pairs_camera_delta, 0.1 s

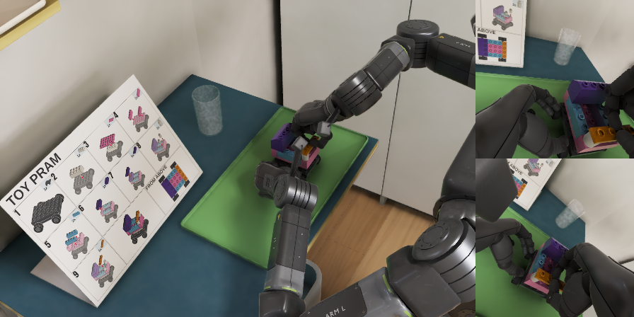R 169 -33 1317, 10 67 74, -79 -39 46, 0, tips 18 38 106, 19 53 107, 7 45 63, -10 43 56, -22 42 51. L 111 31 1347, 44 -5 90, 89 18 -42, 44, tips 15 -17 124, 24 -76 125, 6 -76 125, -10 -40 66, -21 -39 60. Base. Camera 1034, -8 -70 -71

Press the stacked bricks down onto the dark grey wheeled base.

R: position x=-1 y=+0 z=+0 rotation rx=+0.0 ry=+0.0 rz=-0.1 thumb thumb_x=+1 thumb_y=+7 thumb_z=-3 index index_x=+1 index_y=-5 index_z=-3 middle middle_x=+0 middle_y=+0 middle_z=+0 ring ring_x=+0 ring_y=+0 ring_z=+0 little little_x=+1 little_y=+0 little_z=+0 | L: position x=+1 y=+3 z=+3 rotation rx=-0.2 ry=+0.0 rz=+0.5 grip=+3 thumb thumb_x=-10 thumb_y=+2 thumb_z=-1 index index_x=+0 index_y=+0 index_z=+0 middle middle_x=+0 middle_y=-1 middle_z=+0 ring ring_x=+0 ring_y=+0 ring_z=+0 little little_x=+0 little_y=+1 little_z=+0 | base forward=+0 left=+0 turn_left=+0.0
